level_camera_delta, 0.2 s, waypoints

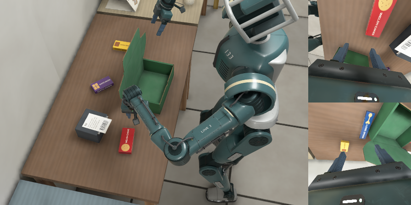R -30 1206 1296, -38 91 -14, 28 -3 -96, 84. L -119 1310 843, 2 99 15, -99 0 12, 62. Base. Camera 2222, -3 82 57, 100 3 0

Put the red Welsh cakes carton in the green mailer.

R500500500 L480509475493499501524 B500500500
